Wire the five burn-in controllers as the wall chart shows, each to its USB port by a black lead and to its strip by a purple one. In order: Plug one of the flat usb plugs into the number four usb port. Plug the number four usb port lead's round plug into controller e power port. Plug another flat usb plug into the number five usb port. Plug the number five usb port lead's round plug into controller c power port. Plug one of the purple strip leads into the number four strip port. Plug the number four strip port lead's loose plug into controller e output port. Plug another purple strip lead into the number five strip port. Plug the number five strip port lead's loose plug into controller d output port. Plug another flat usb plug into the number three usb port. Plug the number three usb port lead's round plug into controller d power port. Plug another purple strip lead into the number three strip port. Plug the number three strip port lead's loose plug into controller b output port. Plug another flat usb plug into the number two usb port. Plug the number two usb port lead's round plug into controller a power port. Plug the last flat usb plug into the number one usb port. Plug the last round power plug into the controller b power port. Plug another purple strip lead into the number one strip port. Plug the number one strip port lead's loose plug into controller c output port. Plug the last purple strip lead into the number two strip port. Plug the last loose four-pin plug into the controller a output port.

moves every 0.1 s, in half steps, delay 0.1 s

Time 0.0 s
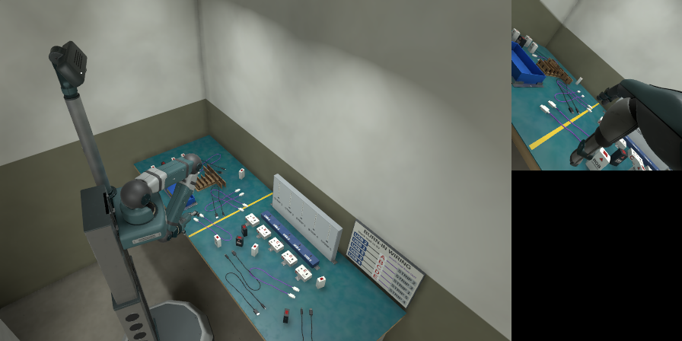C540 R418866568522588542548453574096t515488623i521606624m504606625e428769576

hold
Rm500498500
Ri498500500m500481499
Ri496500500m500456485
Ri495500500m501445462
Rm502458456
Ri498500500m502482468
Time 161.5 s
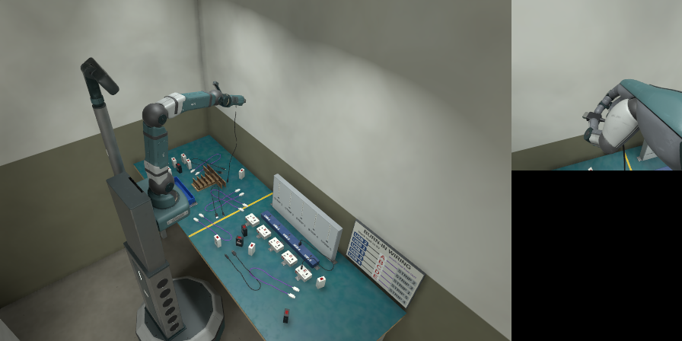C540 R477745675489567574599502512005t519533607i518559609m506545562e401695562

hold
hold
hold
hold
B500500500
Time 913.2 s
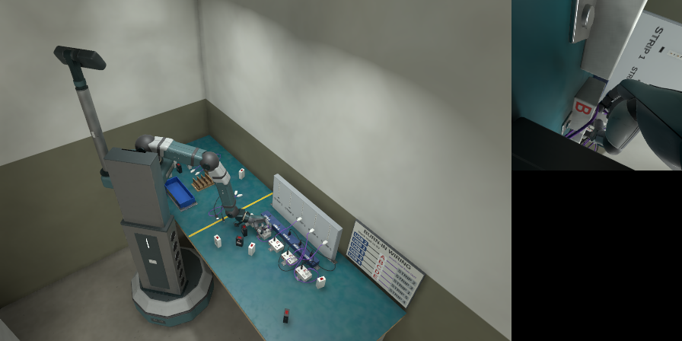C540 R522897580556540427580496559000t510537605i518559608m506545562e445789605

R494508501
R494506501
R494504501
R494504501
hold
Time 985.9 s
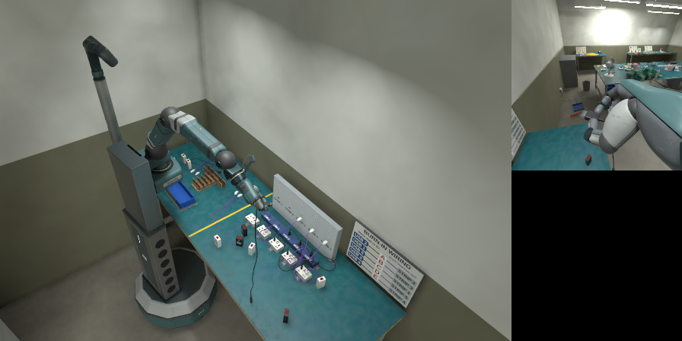C540 R515753491567575500509492401004t519533607i519559609m506545562e413711582

R502528500t500515491i503484490
R500530502t500514492i503486491
R500544502500500500500m500500501
R501558504
R503576509500498500500
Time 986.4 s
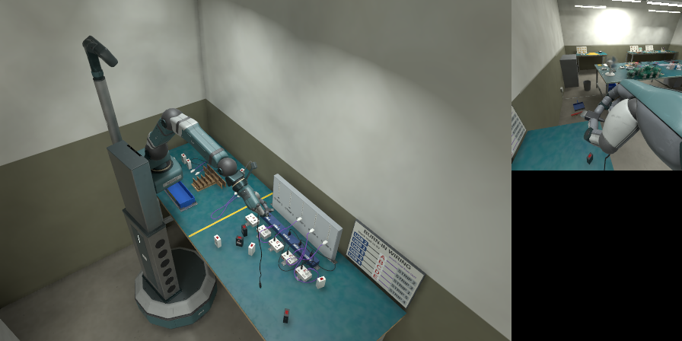C540 R515763491567574500510492401005t518533607i518558609m506546562e414712581

R506588515
R510594526500496502500
R515588535497492504500
R520576548493486505500
R528558561490482509500
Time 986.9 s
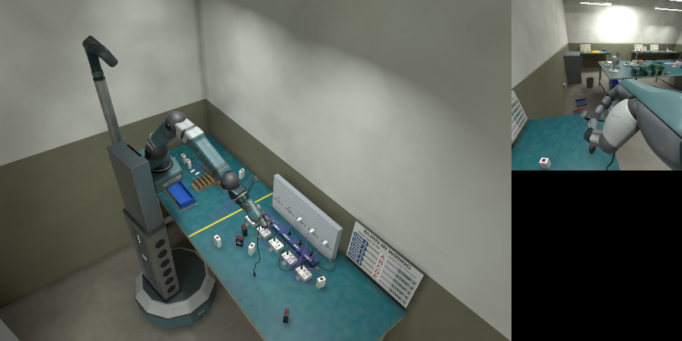C540 R519786499565576503516490402005t518533607i518558609m506546562e418715580

R534542575486476512500
R539532583484472512500
R538526589484472512500
R536524591482470513500
R534524591482470513500
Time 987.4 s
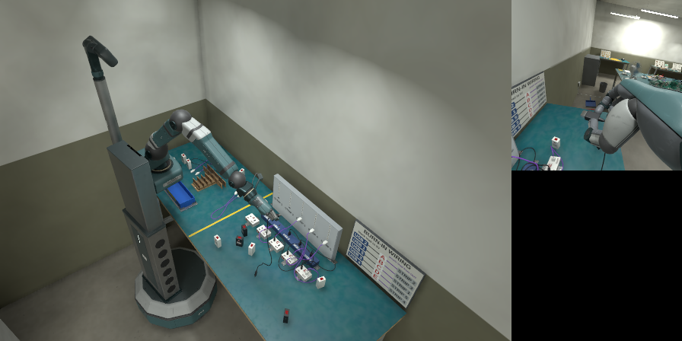C540 R527795520555583505541479411005t518533607i518558609m506546562e422715585

R531526592482470511500m500499500
R529526592482472509500
R525526593482470509500
R523524593480470509500
R521524593480470509500t500515491i503484490
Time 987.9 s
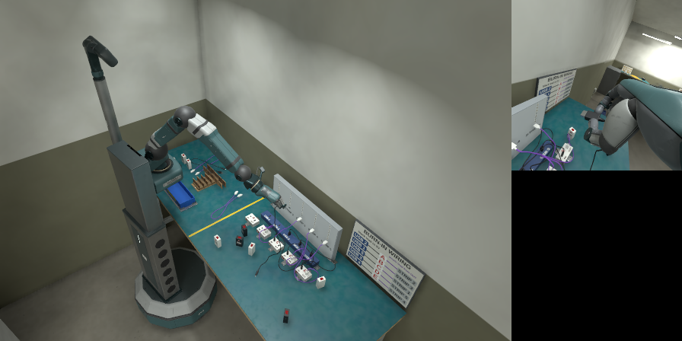C540 R534802543546589503564470430004t518533607i518558609m506545562e425714592

R517528594480470509500t500514492i503486491
R515526594480470509500
R511526593481470507500
R509526591481472507500
R506530584479472507500
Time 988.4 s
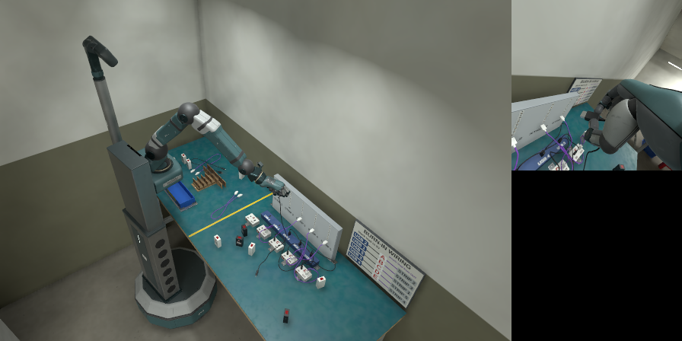C540 R537809566539592497582464456004t518533607i519559609m506545562e428714599

R503534578479472507500
R503536565477474506500
R501538553475474506500
R501540545475476504500
R499542540475476504500
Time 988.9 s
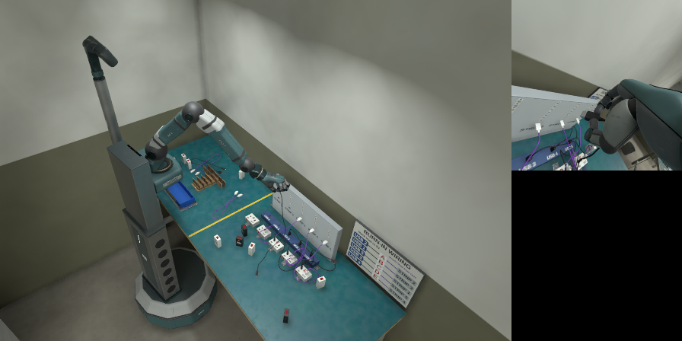C540 R538819581535592486591463485004t518533607i519559609m506545562e433717604

R500544536473476506500
R498544536473476506500
R498544536473476504500
R498544536473476504500
R498544536473476502500
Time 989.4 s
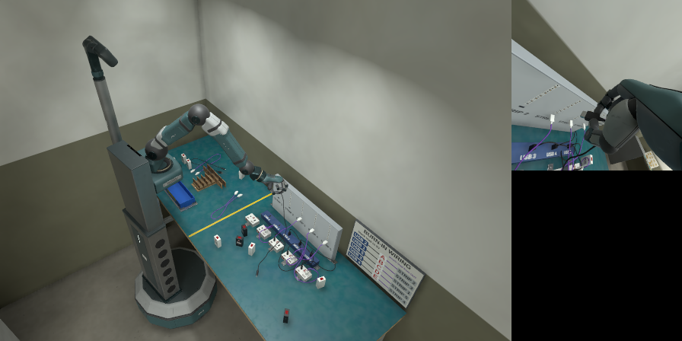C540 R537830590536588470593467514004t518533607i519559609m506545562e439722607

R496544536473476502500
R496546536473476504500
R494544534473476504500
R497542528471478501500
R501536518471478501500
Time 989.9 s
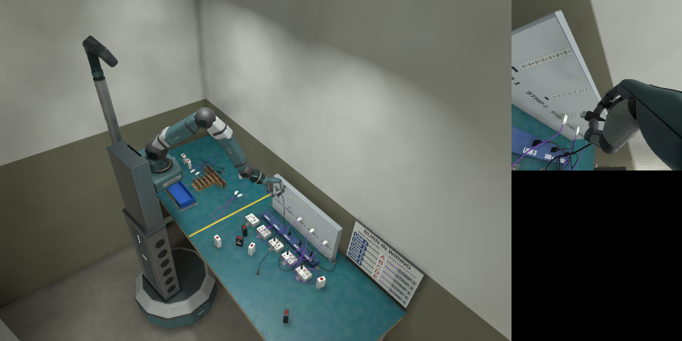C540 R537842598542580457588476541004t518533607i519559609m506545562e445729610

R505526509471480501500
R506514499469482501500
R508502489469482501500
R511500484469484501500
R511516484473486502500
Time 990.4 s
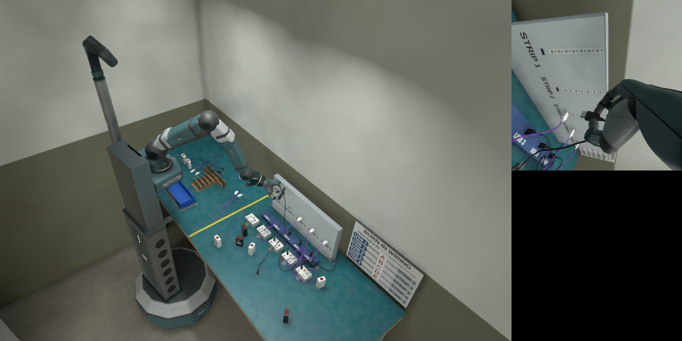C540 R539845596549567444580492560004t518533607i519559609m506545562e448733611

R509538485477490502500
R506564491486492502500
R503584494490496500500
R501594496494496499500t502515491i503484490
R500596498496498499500t502514492i503486491
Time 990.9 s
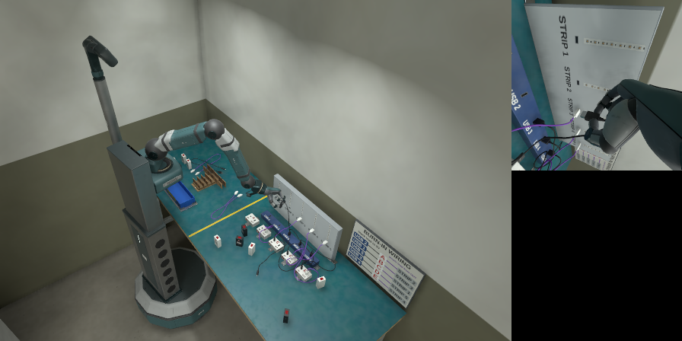C540 R540862593552560439576501565004t518533607i518559609m506545562e455747609

R500588500t502517490i503483489
R500576500t501520488i504481487
R500562500t502522486i505479485
R500554502
R500546502t502519488i504481487
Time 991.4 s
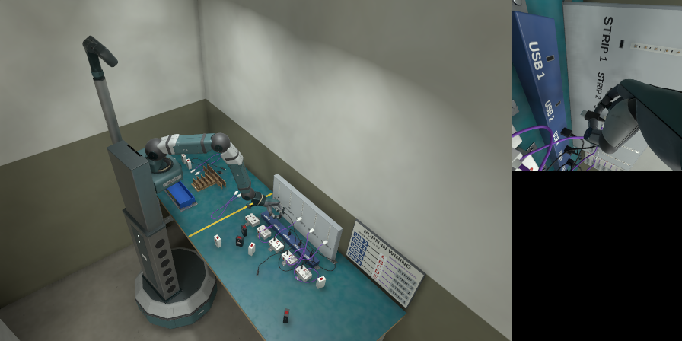C540 R541881593552559438576501565004t519533607i518558609m506545562e460764608

R500538502t501515491i503485490m500501499
R500526502t500514492i503486491
R498516502
R498508502m500499501
R500502500
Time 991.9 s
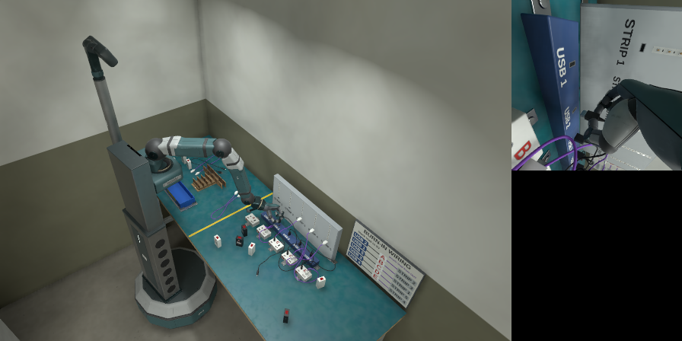C540 R540888593552559438576501565005t519533607i519558609m506546562e461771608

hold
hold
R500504500
R500508500
R500512500502500500500
R500514500502502498500
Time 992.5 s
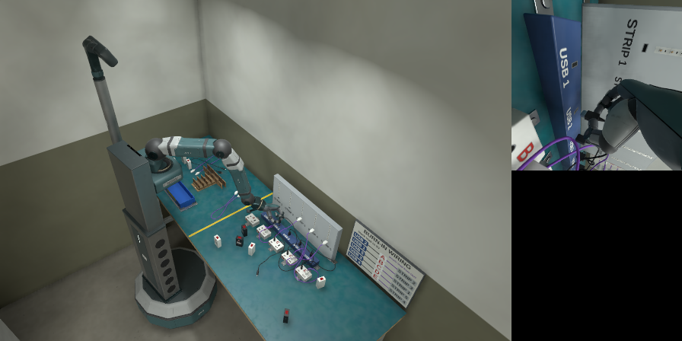C540 R541889593552559438576501565004t519532607i519558609m506545563e461772608

R500512500
R500508500
R500508500
R500508500
R498508500
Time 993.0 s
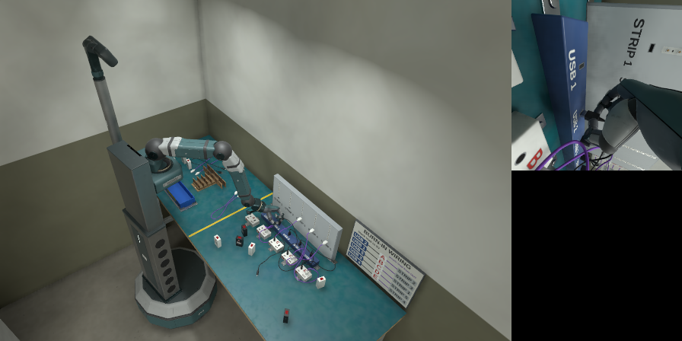C540 R541891593552559439576500565004t519533607i519558609m506545563e462775608

R498510500t501515491i503485490
R498512500t501518489i503482488
Rt502521487i504480486
R498510500t503523485i505478484
Rt503525483i505476481
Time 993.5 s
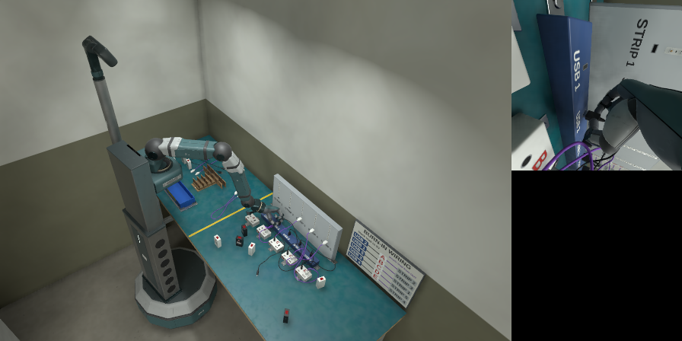C540 R541892593553559439576500565004t518533607i519559609m506545563e462776608

Rt504527481i506474479
hold
hold
R500510500
R500512500
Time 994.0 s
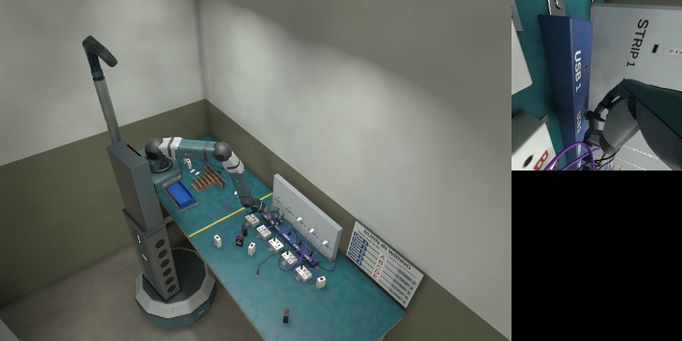C540 R540892593552559439576500565004t518533607i518559609m506545563e462776608

R498514500
R498518500
R498520498
R498520498
R496520499
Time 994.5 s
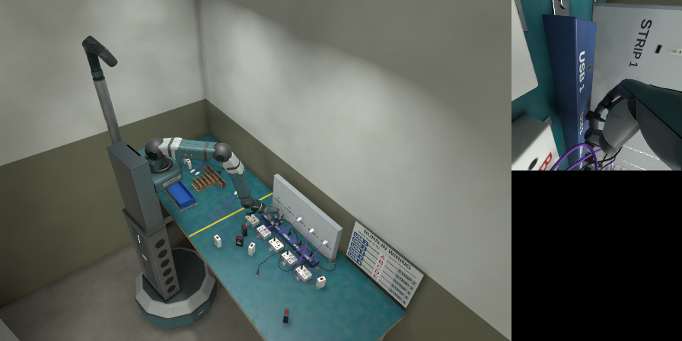C540 R541894593553559439576500565004t518533607i518559609m506545563e462777608

R496522499
hold
R496520499
R496516499
R496510499
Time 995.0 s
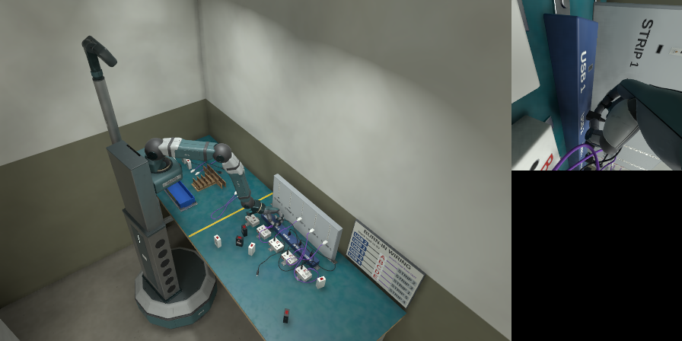C540 R541894593553559439576499565004t517533607i518559609m506545563e462778608

R496508499
R498506500
hold
hold
Rt502515492i503485491
Rt499500500i500499500
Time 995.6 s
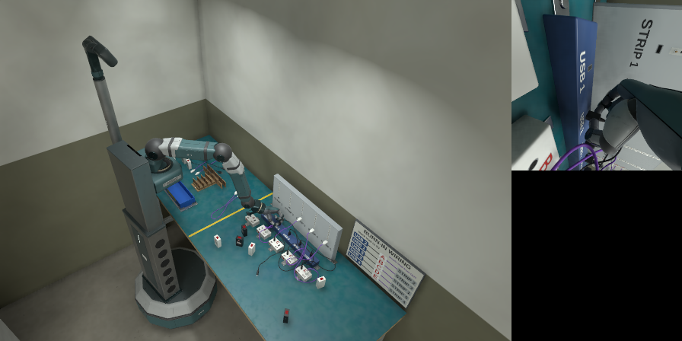C540 R541894593552559439576500565004t518533607i518559609m506545563e462777608

Rt500498500i500502500
R496506499t500495502i499504500
Rt499489500i498511499m500499503
Rt499490500i498512498m500499507
R500500500t500495499i499508498m500498507
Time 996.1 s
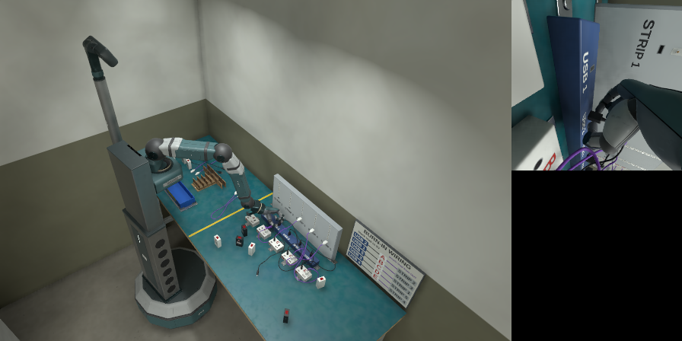C540 R540895593552559439576500565018t517524607i517569608m506544566e462777608

Rt500500499i500502499m500500506
Ri500498500m500500505
hold
R497496504m500500503
R492490509
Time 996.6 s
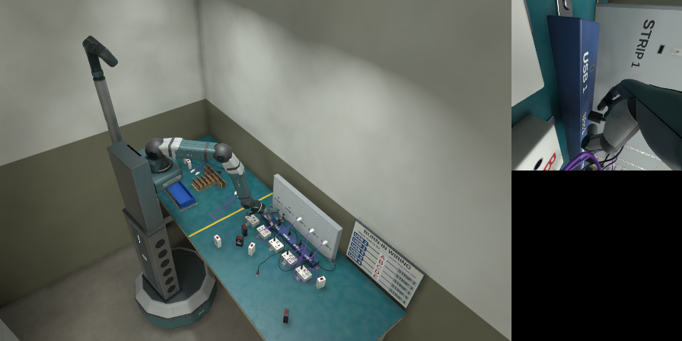C540 R540895593552559439576500565018t517524606i517570608m506543573e462778608

R488484514500498500500
R485482518500498500500
R485482520500496500500
R483484517
R488480512
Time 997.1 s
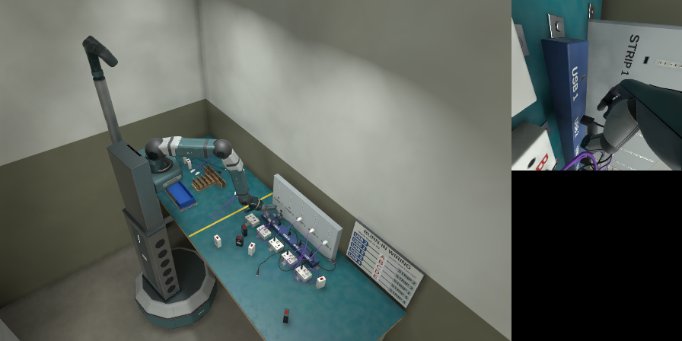C540 R536890598554559440575500567018t517524606i517570608m506543574e462771610

R495476505
R500462500
R500442500
R500418498
R500402498
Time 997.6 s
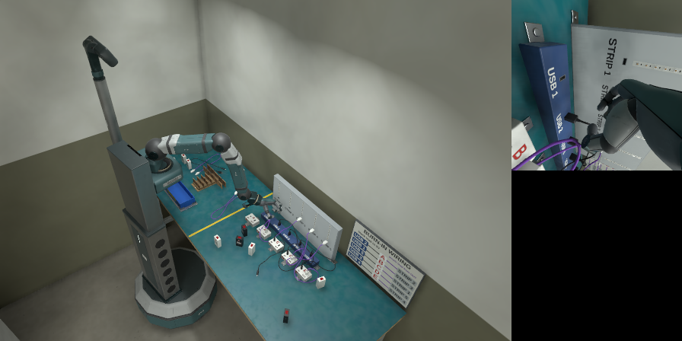C540 R536877598554559440574500567018t517524606i517570608m506543574e459759611

R498400498499500504500
R494406499497498506500
R488422496494498511500
R483442495493496517500
R477458494492494525500
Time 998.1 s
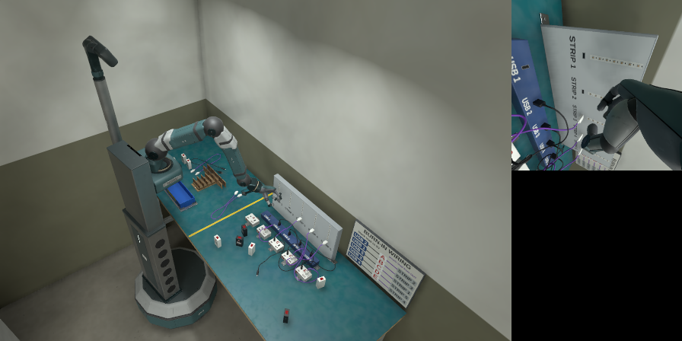C540 R533855598551561439573508568018t517524606i517570608m506543574e451737611

R469474493489492531500
R466482494489490533500
R464484494489488533500
R466484494491488533500
R464484494491488533500
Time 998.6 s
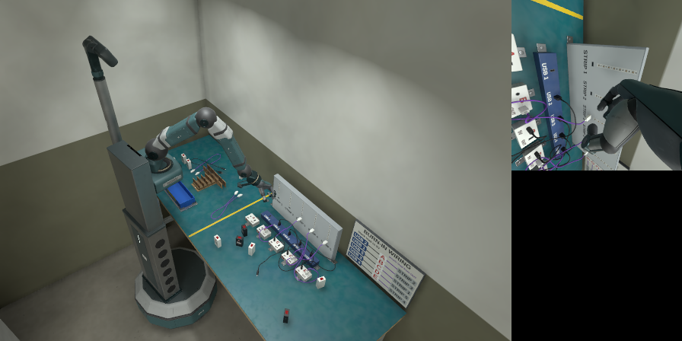C540 R524850597538568437560533573018t517524606i517570608m506543574e443727612

R464484494492486533500
R464484494492486535500
R466484494494486534500
R466484496494486534500
R466484496496484534500
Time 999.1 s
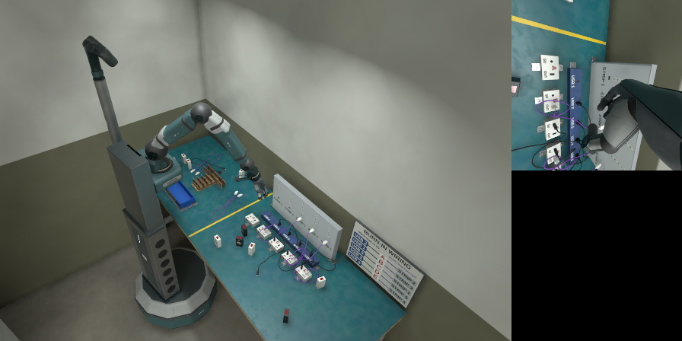C540 R514846596525573437536553577018t517524606i517570608m506543574e439721612

R464484496496484534500
R464486496497484532500
R466484496499484532500
R466484496501484533500
R466486496501482533500
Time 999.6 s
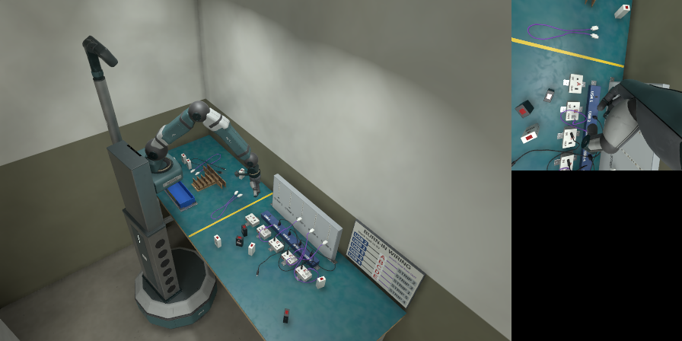C540 R505842595514577438510561579018t517524606i517570608m506543574e437720611

R466486496503482533500
R466486496503484533500
R466486498505484533500
R466486498505482533500
R466486498507482534500
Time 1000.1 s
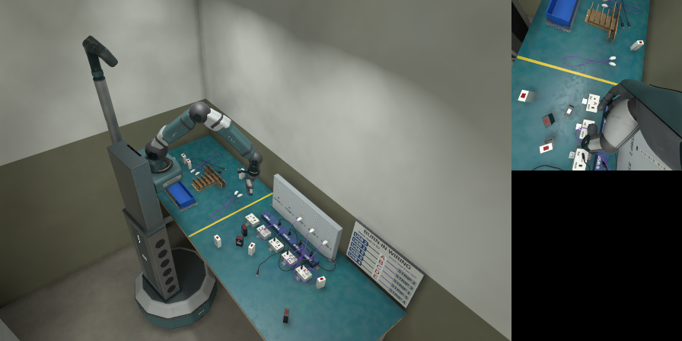C540 R494838595500582442477556579018t517524606i517570608m506543574e438721611

R466486498507484532500
R467488501507486530500
R471488501508488526500
R478490500507490521500
R484494499506494515500
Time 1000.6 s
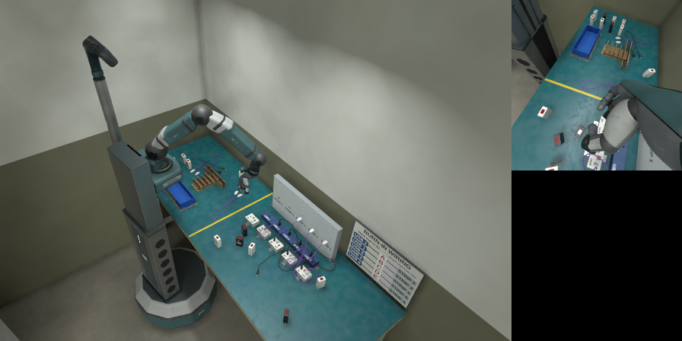C540 R486835595487584447454542578018t517524606i517570608m506543574e441724610

R492498501503496509500
hold
hold
hold
hold
B499500504
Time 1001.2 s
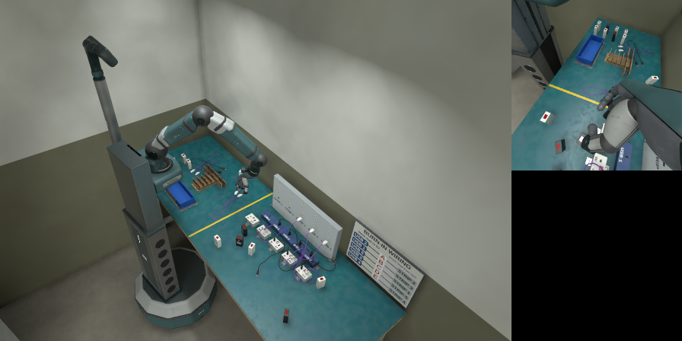C540 R485834595484584448451539578018t517524606i517570608m506543574e441725610

B498500512
B496500522
B494500531
R500500502 B492500539
B491500547
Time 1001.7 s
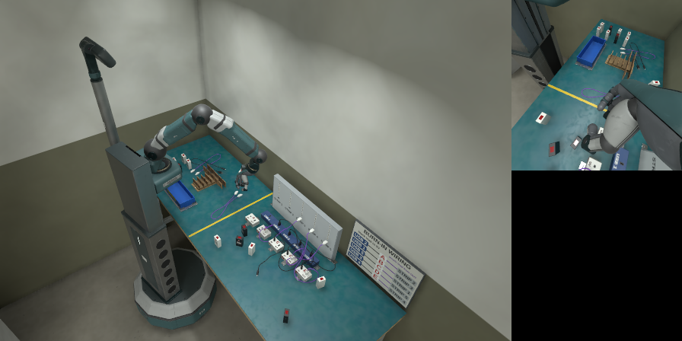C540 R484835603489584447445539574018t517524606i517570608m506543574e439725614

B489499555
R500498502 B488499561
B486499567
B485499572
B484499578
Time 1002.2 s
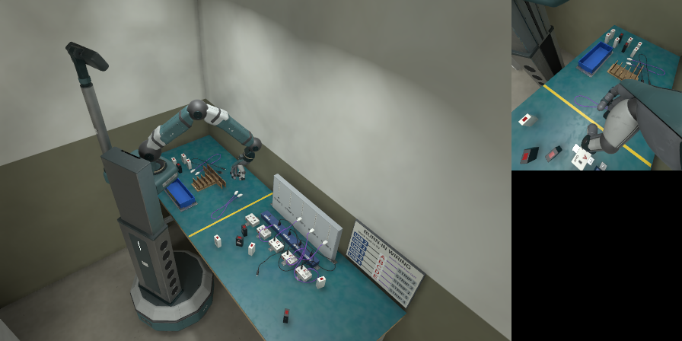C540 R478834622499584445432540561018t517524606i517570608m506543574e434725623

R498500500 B484499581
B483499584
B483499586
R500500500 B483498587
B483498588
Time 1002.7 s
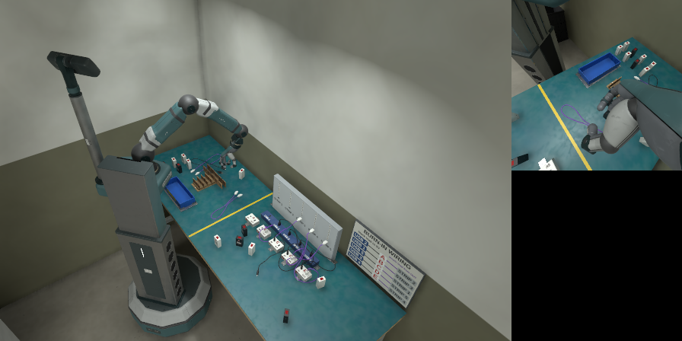C540 R462834650517584448415540536018t517524606i517570608m506543574e418725637

B483498586
B483498583
B483499579
B484499576
B486499572
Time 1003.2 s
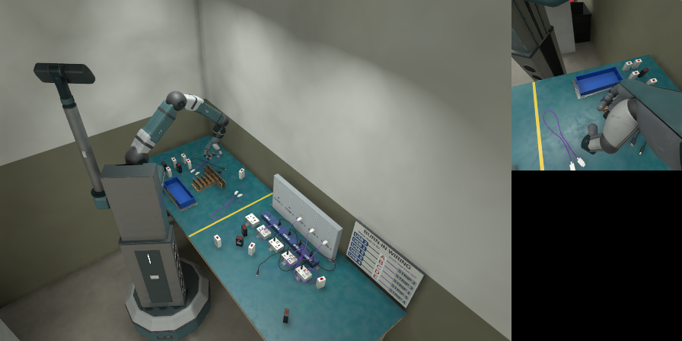C540 R440834669532584455409540509018t517524606i517570608m506543574e402725644

B487499567
R502500500 B488499559
B489499552
R502500498 B491499545
B492499537
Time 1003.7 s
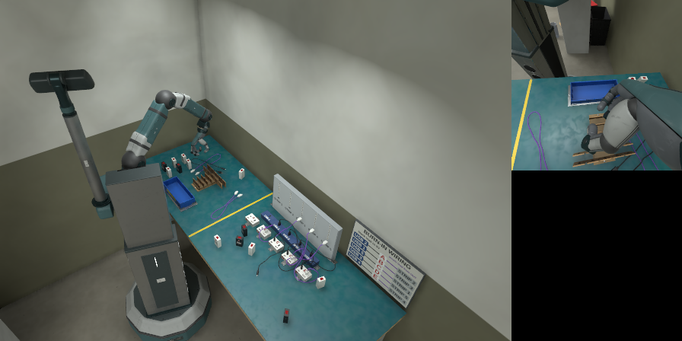C540 R421834679540584463409540490018t517524606i517570608m506543574e389725646

B494499528
R502500498 B496500520
B498500511
B498500504
R502500500 B493500502
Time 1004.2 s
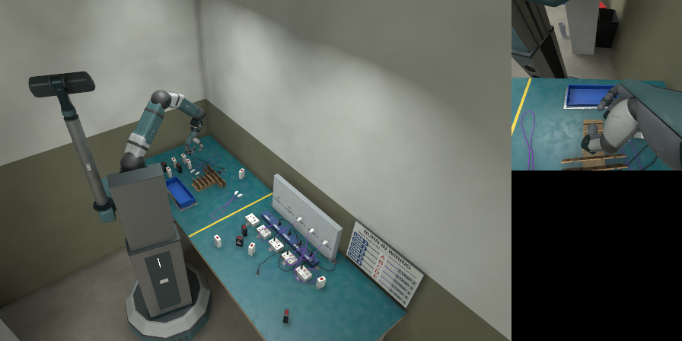C540 R415834680543584466410539484018t517524606i517570608m506543574e386725646

B486500504
B477499507
B469499509
B461499510
B454499511
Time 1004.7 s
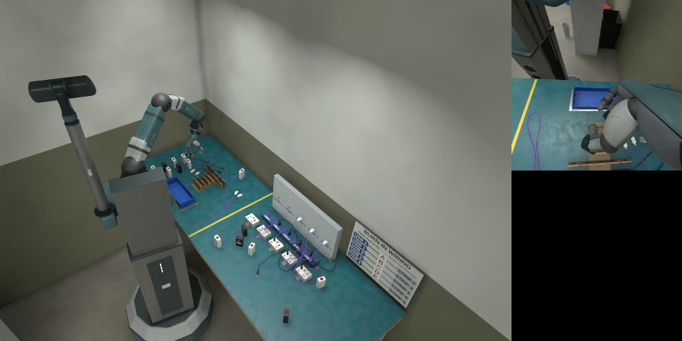C540 R418834670544584467410539481018t517524606i517570608m506543574e389725635

B448499514
B443499516
B437499519
B433499520
R500500498 B430499521
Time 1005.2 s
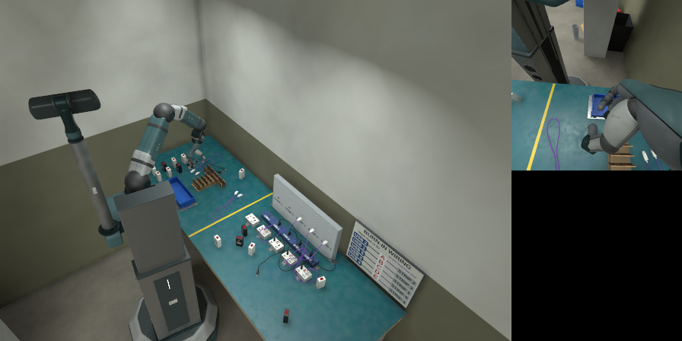C540 R424834646546584470411539476018t517524606i517570608m506543574e398725608

B428498522
B426498523
B426498522
B428498521
B429498521
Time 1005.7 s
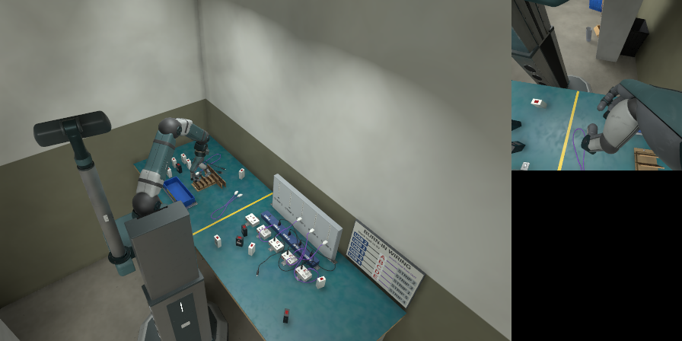C540 R435834616548584474414539468018t517524606i517570608m506543574e411725577

B431499520
B435499519
B439499519
B445499517
B451499514
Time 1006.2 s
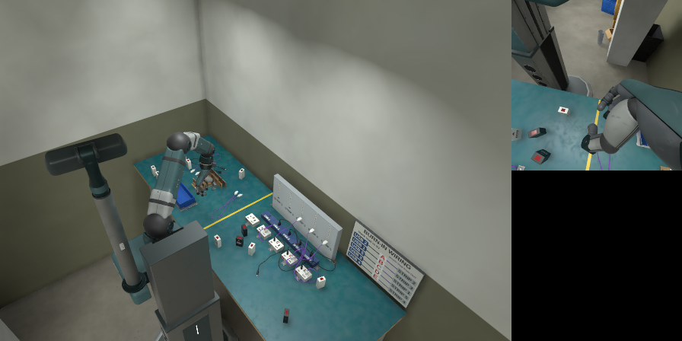C540 R446834590550584478416539462018t517524606i517570608m506543574e425725550

R500500502 B457499513
B464499511
B472500507
B481500504
B489500503
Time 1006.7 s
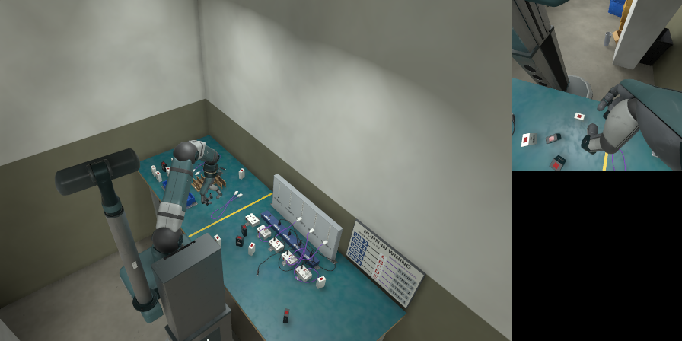C540 R453834578550584479417539460018t517524606i517570608m506543574e434725536

B496500501
B500500493
B501500481
B500500467
R504500499 B500500454
